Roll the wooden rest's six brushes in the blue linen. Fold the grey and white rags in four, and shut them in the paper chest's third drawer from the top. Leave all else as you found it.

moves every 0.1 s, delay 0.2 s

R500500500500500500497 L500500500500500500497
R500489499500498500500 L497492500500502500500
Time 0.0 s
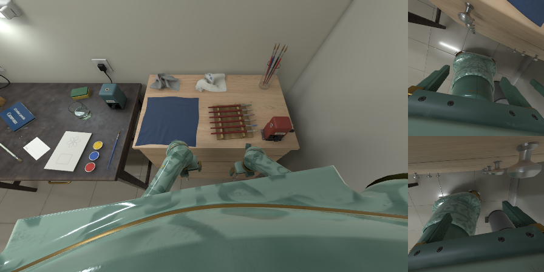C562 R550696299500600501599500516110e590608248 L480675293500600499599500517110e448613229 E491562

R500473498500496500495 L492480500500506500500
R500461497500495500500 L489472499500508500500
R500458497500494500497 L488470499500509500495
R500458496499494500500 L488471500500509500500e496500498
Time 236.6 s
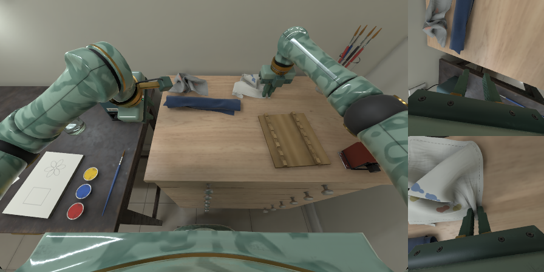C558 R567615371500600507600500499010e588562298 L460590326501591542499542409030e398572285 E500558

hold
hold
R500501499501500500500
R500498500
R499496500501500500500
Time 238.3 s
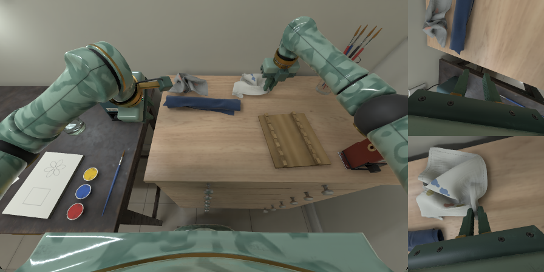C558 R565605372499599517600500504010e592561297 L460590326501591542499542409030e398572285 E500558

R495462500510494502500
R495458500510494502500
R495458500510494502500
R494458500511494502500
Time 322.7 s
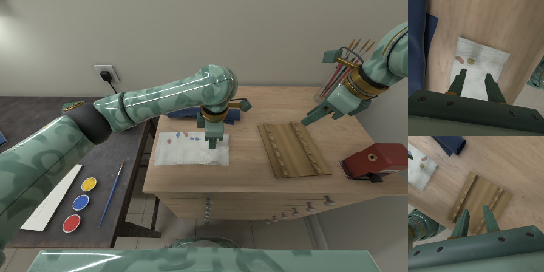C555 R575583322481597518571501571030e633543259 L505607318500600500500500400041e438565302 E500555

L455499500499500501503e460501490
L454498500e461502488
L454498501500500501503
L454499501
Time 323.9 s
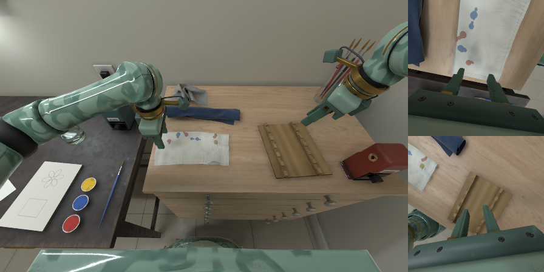C555 R575583321481597518571501571030e633543259 L467606319500600500500500400050e401564291 E500555

L504513505e508513498
L504513505501500500495
L504512504
L502509502
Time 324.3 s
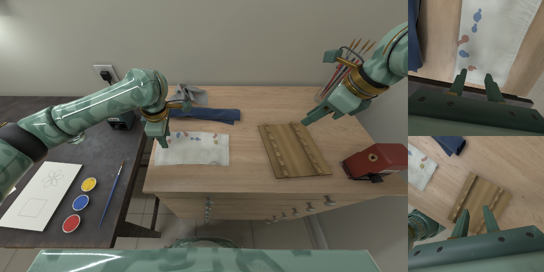C555 R575583321481597518571501571030e633543259 L469612321500600499500499400034e404568291 E500555

L501506501500500500500
L500504500
L500504500
L500504499
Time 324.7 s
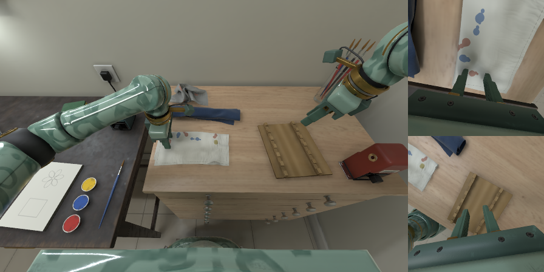C555 R575583321481597518571501571030e633543259 L469615322500600500499500400034e406572290 E500555

L500504499
hold
hold
L500504499500500500495
hold
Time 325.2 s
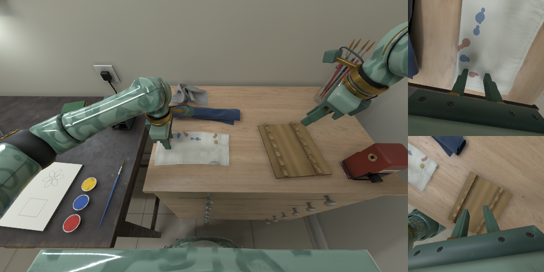C555 R575583322481597518571501571030e633543259 L469616322500600500499500400034e406572290 E500555

hold
hold
L499504500500500500495
hold
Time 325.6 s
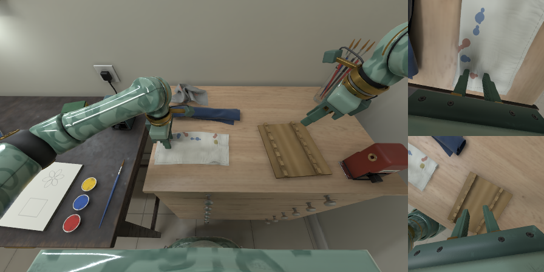C555 R575583322481597518571501571030e633543259 L469616322500600500499500400030e406573290 E500555

L499504500500500501496
hold
L500504500500500500494
hold
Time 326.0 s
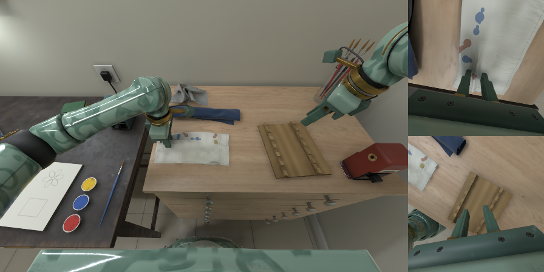C555 R574583322481597518571501571030e633543259 L469616322500600500499500400022e406572290 E500555

L499503500500500500496
hold
L499504499500500500496
hold
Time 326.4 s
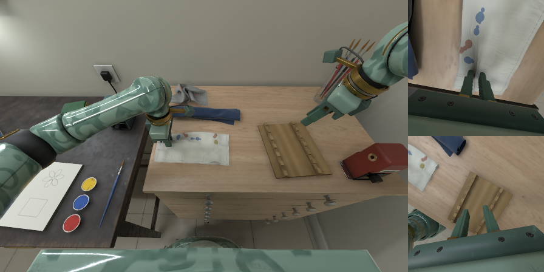C555 R575583322481597518571501571030e633543259 L470616322500600500499500400013e406572290 E500555

L500503499500500501497
hold
L499503499500500500497
hold
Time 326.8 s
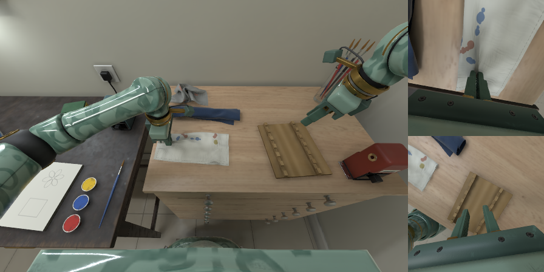C555 R575583322481597518571501571030e633543259 L469616322500600500499500400004e406572290 E500555

hold
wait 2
L500503499500500500504
hold
hold
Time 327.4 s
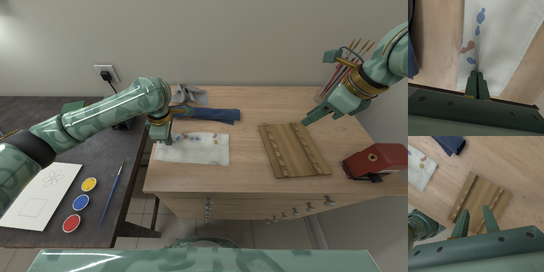C555 R575583321481597518571501571030e633543259 L469616322500600500499500400002e406572290 E500555

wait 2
L498500499
L497498499
L497497500
L497495500
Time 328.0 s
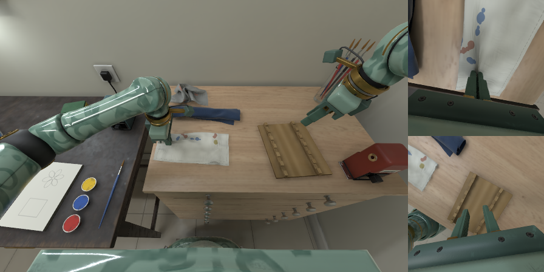C555 R575583321481597518571501571030e633543259 L469616322500600500499500400002e406572289 E500555

L495496501
L493498501
L492500501
L492500501
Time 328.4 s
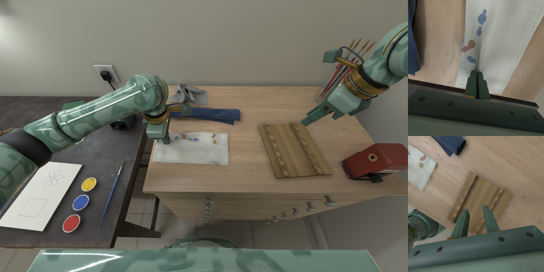C555 R575583321481597518571501571030e633543259 L467615322500600500499500400002e404571289 E500555

L491500501
L491500501
L492500501
L492499500
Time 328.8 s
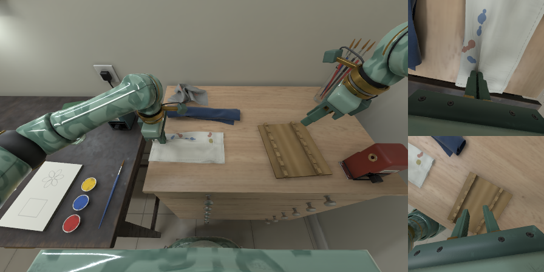C555 R575583321481597518571501571030e633543259 L464615323500600500499500400002e402571288 E500555

L491499500e496502496
L491500501
L492500501
L492499501
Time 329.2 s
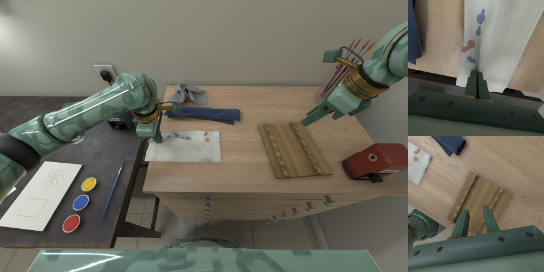C555 R575583321481597518571501571030e633543259 L460615323500600500499500400002e400571286 E500555

L492499501
L492500501
L495500501
L498500500
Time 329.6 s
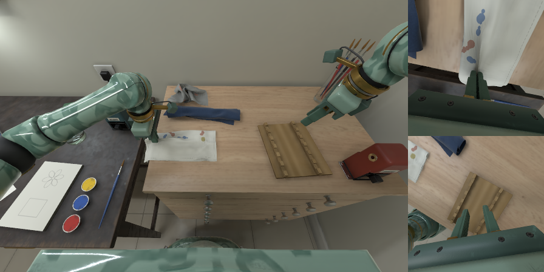C555 R575583321481597518571501571030e633543259 L457615324500600500499500400002e398571285 E500555

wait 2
L501501499
L502502499
L503503500
L503503500500500500510
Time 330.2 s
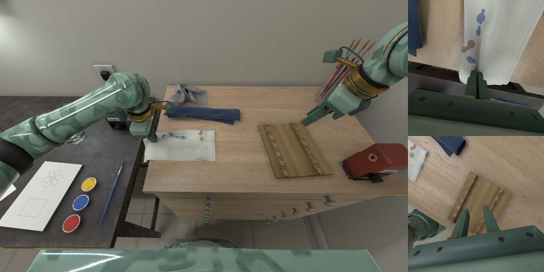C555 R575583321481597518571501571030e633543259 L456615324500600500499500400002e397571284 E500555

L502502500500500500506
L501501501
L501500502500500500506
L500500502500500500514
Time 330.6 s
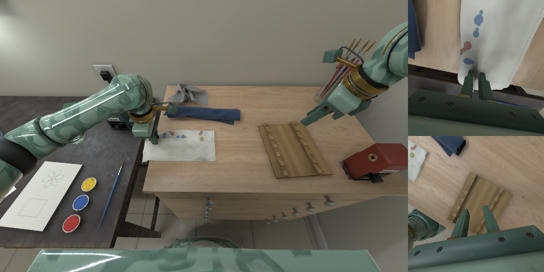C555 R575583321481597518571501571030e633543259 L457616324500600500499500400008e398572285 E500555

L500500502
L499500502500500500507
L500500503
L500500503500500500507
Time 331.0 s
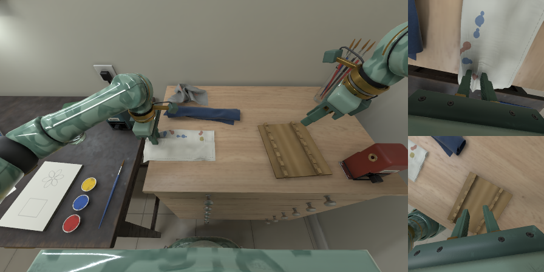C555 R575583321481597518571501571030e633543259 L457616325500600500499500400020e398572285 E500555

hold
L499499501500499500500
L499494500500495500500
L498487498500490500500
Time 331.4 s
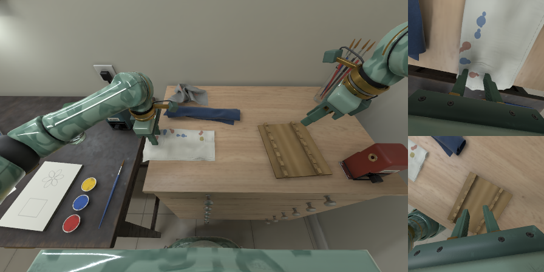C555 R575583321481597518571501571030e633543259 L457616326500600500499500400034e399572286 E500555

L497483497500488500500
L497483497500488500500
L497483497500488500500
L497484497500489500500
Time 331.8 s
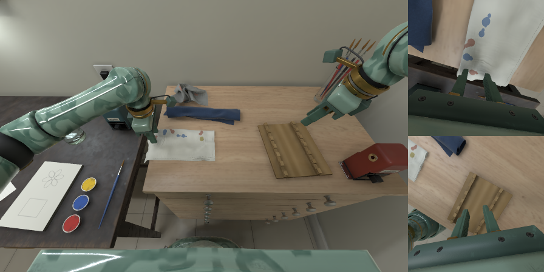C555 R575583321481597518571501571030e633543259 L457612326500600500511500401034e397568286 E500555

L498489498500493500500
hold
hold
hold
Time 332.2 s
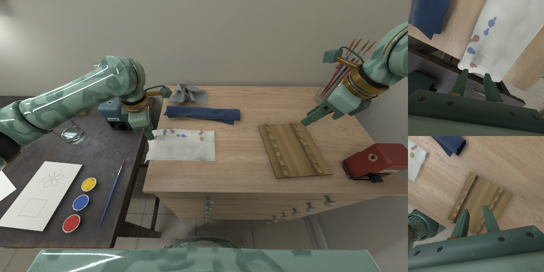C555 R575583321481597518571501571030e633543259 L456606325500600500525500403034e395563287 E500555

hold
L498500498497496496500
L495500497493491491504
L493500497492488489500
L494500497492488489506e490506488
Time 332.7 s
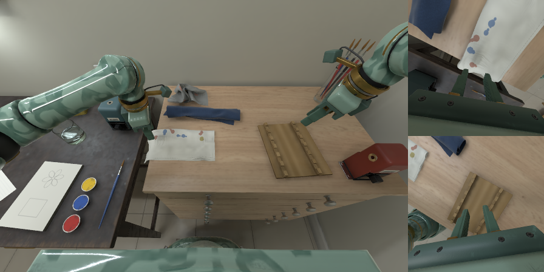C555 R574583321481597518571501571030e633543259 L455606325502600498527498404034e395563287 E500555

L494499497492488489500e490507488
L495499497491489489508
L494500497491489489500
L494499498492489489500
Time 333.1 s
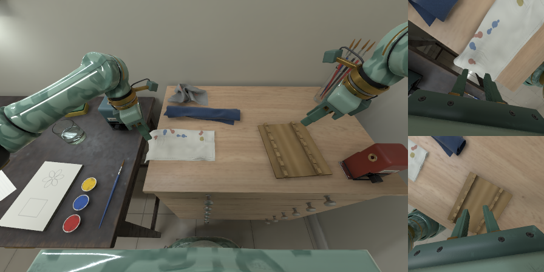C555 R575583321481597518571501571030e633543259 L453606324519598488542481411039e390565282 E500555

L494499497492488489500
L494499498492488489504
L494499498492489489500
L494498498492489489500
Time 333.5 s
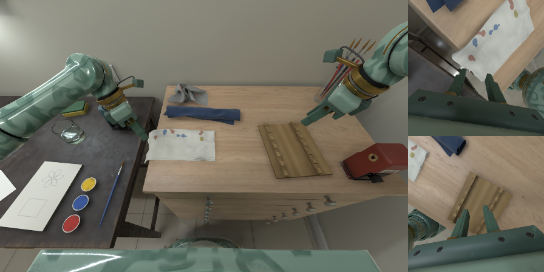C555 R575583321481597518571501571030e633543259 L450605323536591481552463422042e386566277 E500555

L494498498492489489500
L494499499491488489504
L494498499491488489500
L494499499492488489500
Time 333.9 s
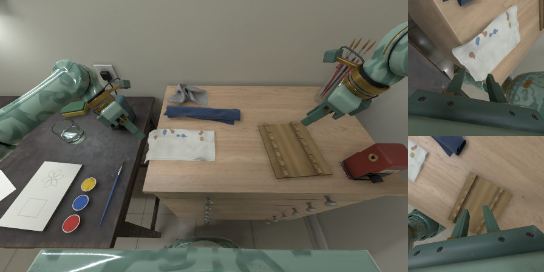C555 R575583321481597518571501571030e633543259 L448605322554582478556446437046e382567272 E500555

L495503498492488489500
L496507497491488488504
L497509497491488488500
L497509498491488488500
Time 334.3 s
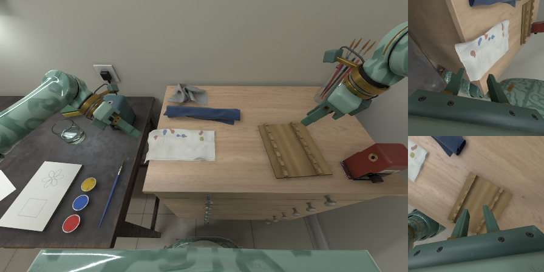C555 R575583321481597518571501571030e633543259 L446605322569569480556430455050e379568266 E500555

L497509498491488488500
L497509498491488489504
L496509498492488489500
L496509498492487488500
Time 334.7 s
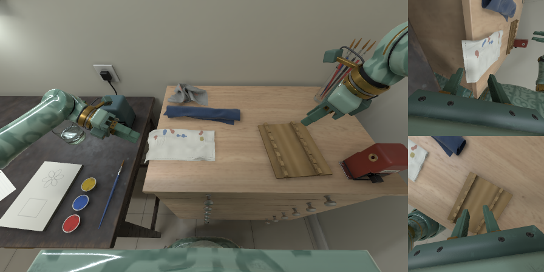C555 R575583321481597518571501571030e633543259 L444609321583553485549416474054e378572260 E500555

L496510498491487488500
L496509499492489489500e503513486
L498505499495493493500e503510490
hold
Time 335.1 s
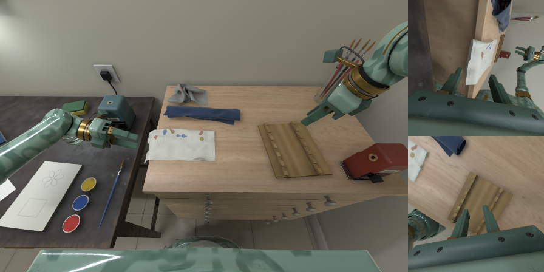C555 R575583321481597518571501571030e633543259 L442613320593537495537407493058e377575254 E500555

hold
hold
hold
L504503500
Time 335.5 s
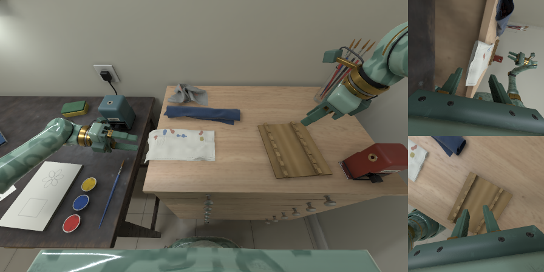C555 R575583321481597518571501571030e633543259 L442615320595531500531405500058e377578252 E500555

L508506500e506509500
L509508499e508512499
L509508499e508511499
L510505500
L511502500
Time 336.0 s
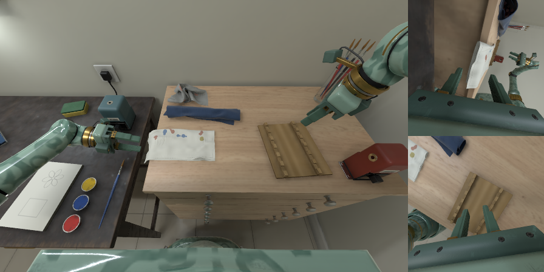C555 R575583321481597518571501571030e633543259 L444617320595531500531405500058e379581252 E500555

L512500499
L513499499
L512499499
L512500500
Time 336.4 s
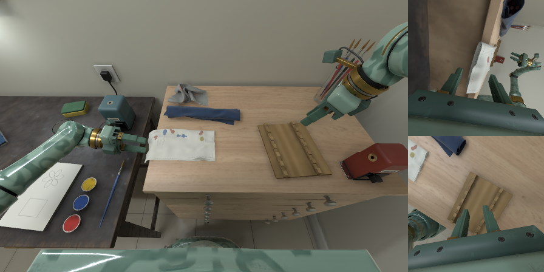C555 R575583322481597518571501571030e633543259 L449619320595531500531405500058e381584252 E500555

L512500500
L511499500
L507499499
hold
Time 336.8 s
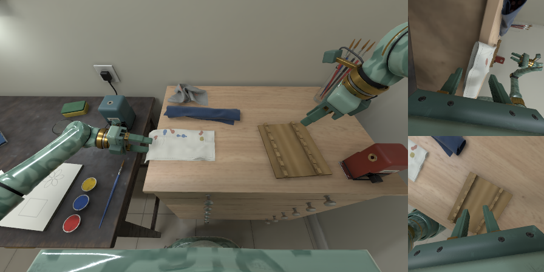C555 R575583322481597518571501571030e633543259 L454619320595531500531405500058e383585253 E500555

hold
hold
L499499500500500500494
L498498500
L497498500500500500494
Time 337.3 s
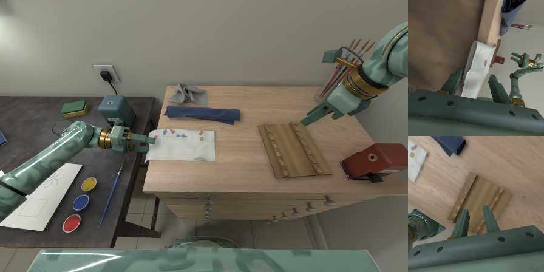C555 R575583322481597518571501571030e633543259 L456619320595531500531405500058e383585253 E500555

L498498500
L498498500500500500494
L498498499
L499498499500500500494
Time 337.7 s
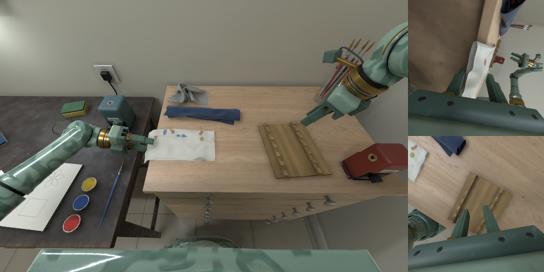C555 R575583322481597518571501571030e633543259 L455618320595531500531405500046e383585253 E500555

hold
L500499500500500500496
hold
L499500500500500500494
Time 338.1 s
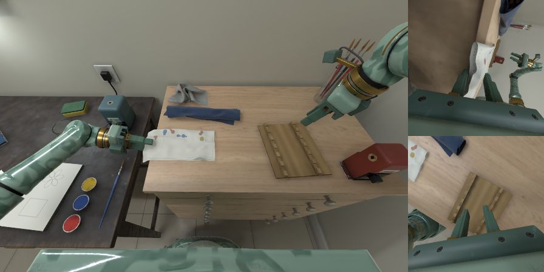C555 R575583322481597518571501571030e633543259 L454618320595531500531405500034e383585253 E500555

hold
L500499499
L500499499500500500494
hold
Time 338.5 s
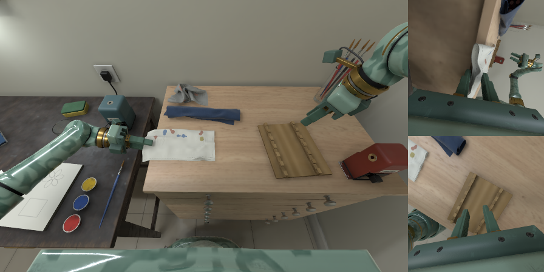C555 R575583322481597518571501571030e633543259 L454618320595531500531405500024e383585253 E500555

L499499500500500500497
hold
hold
L500499500500500500495
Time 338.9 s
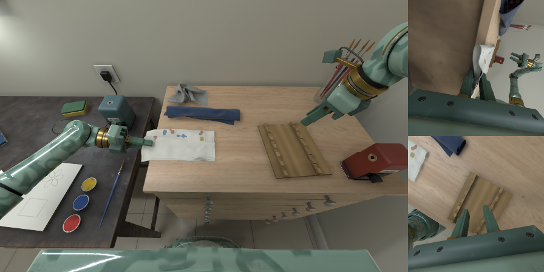C555 R575583322481597518571501571030e633543259 L454617320595531500531405500015e382584253 E500555

hold
L500499499500500500497
hold
L499499499
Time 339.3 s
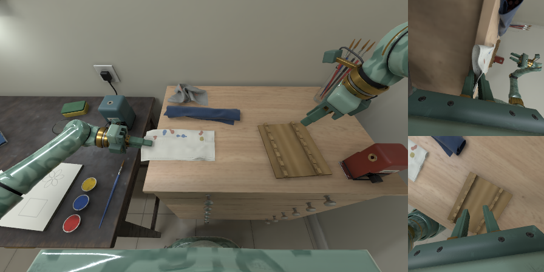C555 R575583322481597518571501571030e633543259 L454617320595531500531405500010e382584253 E500555

hold
L500499500500500500497
L500500500
hold
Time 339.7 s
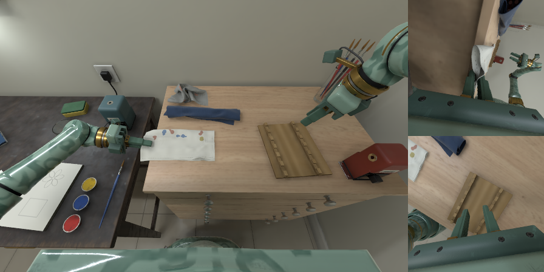C555 R575583322481597518571501571030e633543259 L454617320595531500531405500008e382584252 E500555

hold
hold
L502493500500500503500
L504486500500500507500
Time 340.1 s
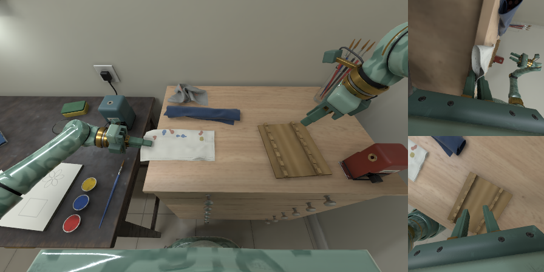C555 R575583322481597518571501571030e633543259 L454617320595531500531405500007e382584253 E500555

L505481499500500509500
L505482499500500508500
L505482500500500508500
L505482500500500508500
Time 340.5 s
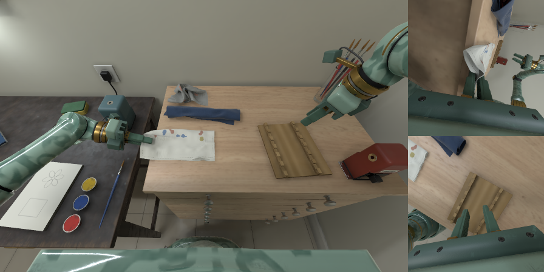C555 R575583322481597518571501571030e633543259 L455611320592540499540408500007e380581253 E500555

L505482499500500508500
L505481499501500508500
L508479499500500508500
L512476500500500507500
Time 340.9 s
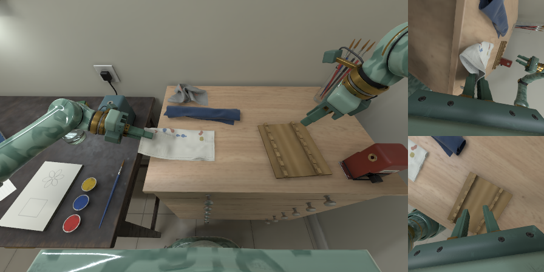C555 R575583322481597518571501571030e633543259 L458604320586551500551414500007e377575256 E500555

L514475500500500506500
L515474499500500506500
L515474499500500506500
L514475499500501506500
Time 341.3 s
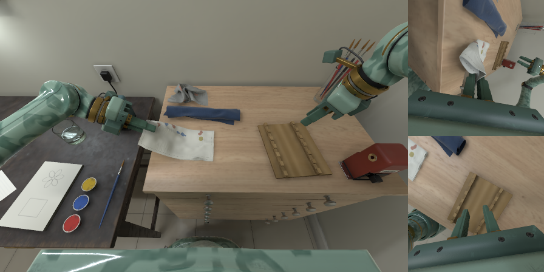C555 R575583322481597518571501571030e633543259 L463594320581559500559419500007e377570261 E500555

L514475499500501506500
L514474499500500506500
L515474499500500506500
L515475499501500506500
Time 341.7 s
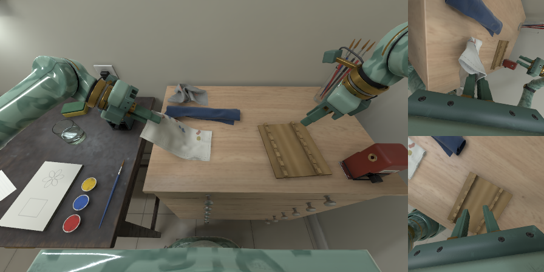C555 R575583322481597518571501571030e633543259 L469584320575566499566425500007e379565268 E500555

L519476497502500505500
L522477495502500504500
L525477493503500504500
L526477493503500504500
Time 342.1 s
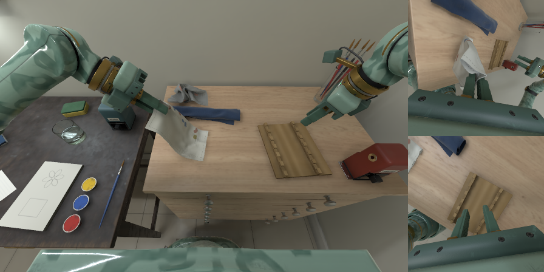C555 R575583322481597518571501571030e633543259 L476574319569572501572431499007e383559277 E500555

L525477493503500504500
L525477493503500504500
L525477493503500504500
L524478494503500503500
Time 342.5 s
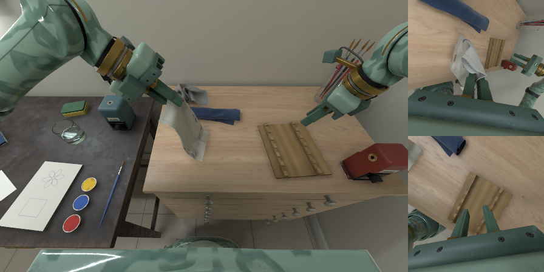C555 R575583322481597518571501571030e633543259 L487564317565576504576435496007e390553286 E500555

L515487496502500502500
L505495498
hold
hold
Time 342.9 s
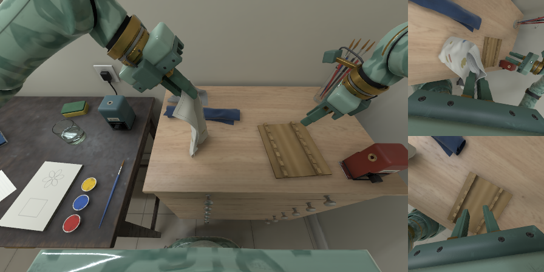C555 R574583322481597518571501571030e632543259 L494558315561579506579439494007e397545294 E500555

hold
hold
hold
hold
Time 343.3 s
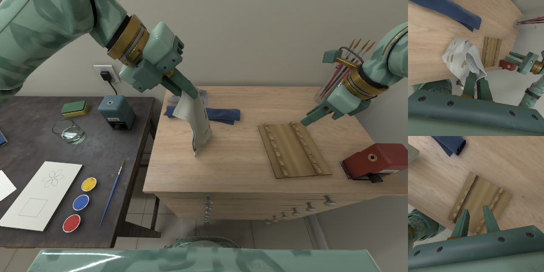C555 R575583322481597518571501571030e633543259 L494558315562579506579439494007e398545294 E500555

hold
hold
hold
hold
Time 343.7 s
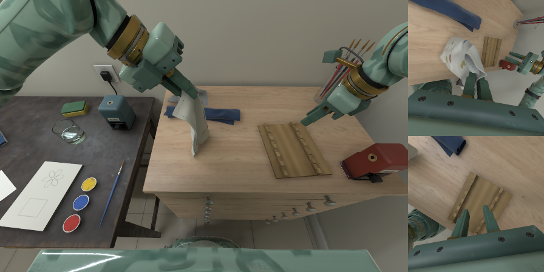C555 R575583322481597518571501571030e633543259 L494558315562579506579439494007e398545294 E500555

hold
hold
hold
hold
